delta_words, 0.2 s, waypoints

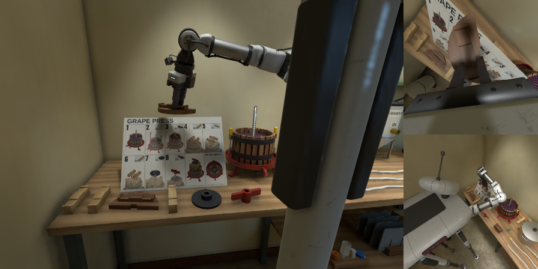R -90 73 719, -21 94 28, 48 -15 86, 28. Base. Camera 407, 0 26 97, 100 -1 0

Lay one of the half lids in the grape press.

R right 66 down 3 away 14 tipnear 1 ccw 6 close 28
